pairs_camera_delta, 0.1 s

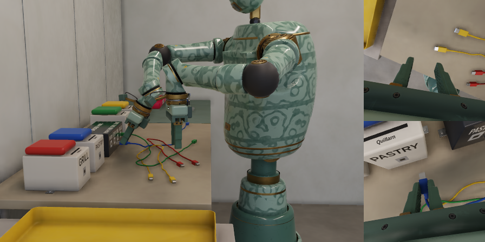R -209 70 1544, -48 85 23, 13 -19 97, 15. L -16 66 1283, 0 98 18, -20 -18 96, 42. Base. Camera 443, 0 -98 -18

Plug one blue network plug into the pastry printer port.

R: position x=-22 y=+33 z=-25 rotation rx=-0.5 ry=-3.1 rz=-0.1 grip=-15 | L: position x=+0 y=+0 z=+0 | base forward=+0 left=+0 turn_left=+0.0
